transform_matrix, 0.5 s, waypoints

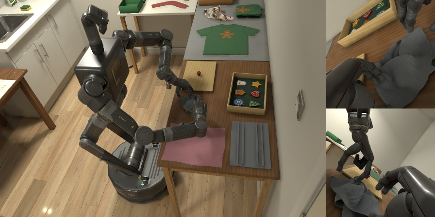R 481 38 68, -11 70 -71, -10 70 71, 44, tips 15 17 124, 24 76 126, 6 76 125, -10 40 66, -21 39 59. L 384 158 46, 0 0 -100, -96 -27 0, 46, tips 15 -17 125, 24 -77 125, 6 -77 125, -10 -40 66, -22 -39 60. Base. Camera 664 -1050 1232, -24 66 -72, 97 20 -14
right matrix: -0.990 -0.098 -0.106 0.481 -0.144 0.700 0.699 0.038 0.006 0.707 -0.707 0.068; gripper: 0.044; thumb: 0.015 0.017 0.124; index: 0.024 0.076 0.126; middle: 0.006 0.076 0.125; ring: -0.010 0.040 0.066; little: -0.021 0.039 0.059
left matrix: 0.268 -0.963 0.000 0.384 -0.963 -0.268 0.002 0.158 -0.002 -0.001 -1.000 0.046; gripper: 0.046; thumb: 0.015 -0.017 0.125; index: 0.024 -0.077 0.125; middle: 0.006 -0.077 0.125; ring: -0.010 -0.040 0.066; little: -0.022 -0.039 0.060
base: 0.000 0.000 0.000

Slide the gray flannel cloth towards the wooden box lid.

right matrix: -0.989 -0.100 -0.106 0.480 -0.145 0.704 0.695 0.059 0.005 0.703 -0.711 0.040; ring: -0.010 0.040 0.065
left matrix: 0.269 -0.963 0.003 0.384 -0.963 -0.269 0.001 0.158 0.000 -0.003 -1.000 0.011; thumb: 0.015 -0.016 0.125; index: 0.024 -0.078 0.125
